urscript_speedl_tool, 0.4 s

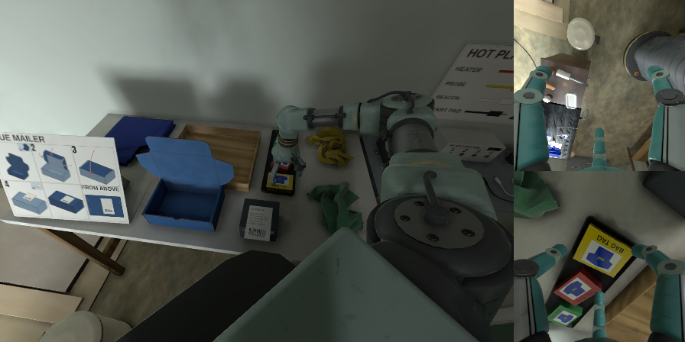R 99 615 530, 0 100 0, -99 0 16, 105, tips 0 -61 147, 52 30 147, -52 30 147. L -579 332 -69, 0 100 0, 79 0 61, 142, tips 0 82 147, 71 -41 147, -71 -41 147. Base. Head -38 49. Camera 689, 0 75 66, 100 0 0

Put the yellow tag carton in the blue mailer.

speedl(in_tool([0.007, -0.002, 0.079, 0.00, 0.00, 0.00]), a=5) # right
rq_move(66) # right
set_thumb([0.000, 0.000, 0.000]) # right
set_index([0.000, 0.000, 0.000]) # right
set_middle([0.000, 0.000, 0.000]) # right
speedl(in_tool([0.000, 0.000, 0.000, 0.00, 0.00, 0.00]), a=5) # left
rq_move(0) # left
set_thumb([0.000, 0.000, 0.000]) # left
set_index([0.000, 0.000, 0.000]) # left
set_middle([0.000, 0.000, 0.000]) # left
set_base([0.000, 0.000, 0.000])
set_head([0.00, 0.00])
